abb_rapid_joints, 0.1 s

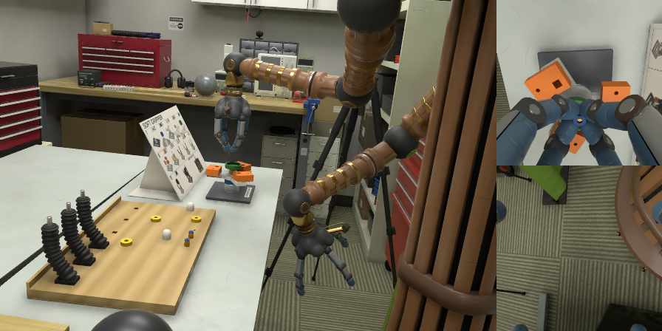R joints 4 36 -106 79 35 -103 -6, 360 16 620, 5 -52 -85, -13 84 -52, 195, tips 0 -110 179, 109 0 179, 0 109 179, -109 0 179. L joints -49 61 80 88 -61 -98 -119, 733 176 931, -1 0 -100, -10 100 0, 8, tips 0 14 178, 13 0 179, 0 -14 179, -15 0 179. Torso joints 414. Base. Camera -601 907 1311, 82 -50 -28, -50 -86 7
T_ROB_R: MoveAbsJ [4.3,35.8,-106.0,79.2,34.5,-103.2,-6.0], vmax, fine, tool0;
T_ROB_R: g_MoveTo 195.4;
T_ROB_R: Set_thumb [0.0,-109.6,178.9];
T_ROB_R: Set_index [109.4,0.0,179.0];
T_ROB_R: Set_middle [0.0,109.4,179.0];
T_ROB_R: Set_ring [-109.4,0.0,179.0];
T_ROB_L: MoveAbsJ [-48.8,61.2,80.2,88.1,-60.8,-97.7,-119.1], vmax, fine, tool0;
T_ROB_L: g_MoveTo 8.1;
T_ROB_L: Set_thumb [0.0,13.8,178.4];
T_ROB_L: Set_index [12.9,-0.2,178.9];
T_ROB_L: Set_middle [-0.2,-13.9,179.0];
T_ROB_L: Set_ring [-14.5,-0.1,179.2];
Set_torso [414.4];
Set_base [0.0,0.0,0.0];

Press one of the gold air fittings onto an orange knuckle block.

T_ROB_L: MoveAbsJ [-46.9,63.9,78.2,80.4,-61.9,-95.9,-113.4], vmax, fine, tool0;
T_ROB_L: g_MoveTo 0.0;
T_ROB_L: Set_thumb [0.0,1.9,171.5];
T_ROB_L: Set_index [-6.1,-0.2,166.9];
T_ROB_L: Set_middle [-0.2,6.1,167.0];
T_ROB_L: Set_ring [6.5,0.9,166.2];
